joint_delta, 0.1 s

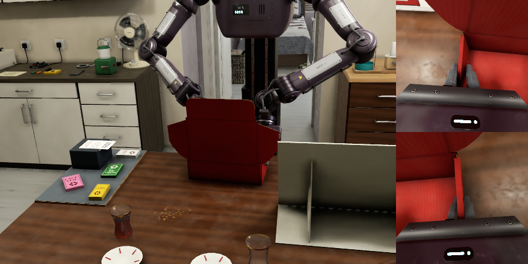R joints 24 37 -70 90 -10 -51 80, 470 -128 26, 51 2 -86, 3 -100 0, 9. L joints 39 38 -88 95 -15 -58 103, 462 108 57, 54 2 -84, 4 -100 0, 18. Torso joints 850. Base. Camera 1732 337 658, -88 -31 -35, -31 95 -5

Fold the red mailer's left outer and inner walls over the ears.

R506502468495553515480496 L499501481480527528489492 T499 B500500500
